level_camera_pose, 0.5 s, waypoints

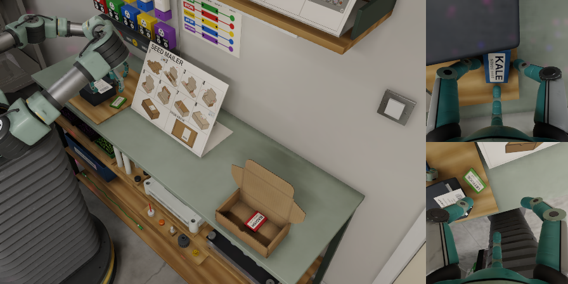R -402 935 1204, 1 100 -1, -1 -1 -100, 93, tips 0 -55 147, 47 27 147, -47 27 147. L -444 1079 1444, 0 100 0, -91 0 42, 66, tips 0 41 146, 35 -20 147, -35 -20 147. Base. Camera 1106, 0 72 69, 100 0 0
R399734551501600499499499400093t500500500i500500500m500500500 L389770611500600500409500542066t500500500i500500500m500500500 B500500500

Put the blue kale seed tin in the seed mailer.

R401747570501600499499499400094 L389771611500600500409500542036t500486498i484509496m516509496
